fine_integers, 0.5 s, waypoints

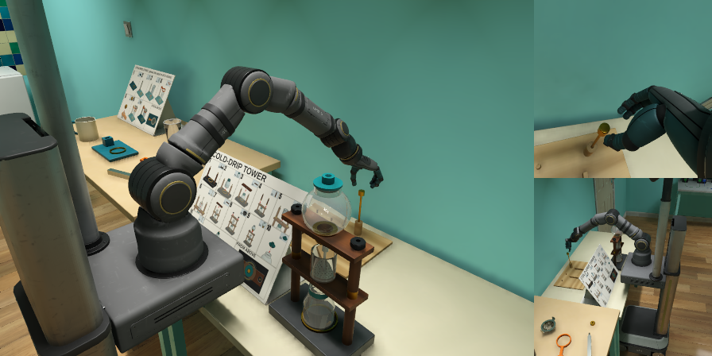R 663 -51 195, 19 20 -96, 71 -70 0, 39, tips 13 14 105, 18 65 105, 4 65 105. Base. Camera -220 -625 708, 59 68 -44, 75 -66 -1
66272,-5131,19517,-27728,-11645,-3903,3850,1288,1360,10494,1768,6481,10545,353,6460,10506,0,0,0

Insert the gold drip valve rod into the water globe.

66957,-4347,15987,-27726,-11644,-3908,3841,1307,1415,10438,1764,6489,10542,357,6468,10502,0,1,0
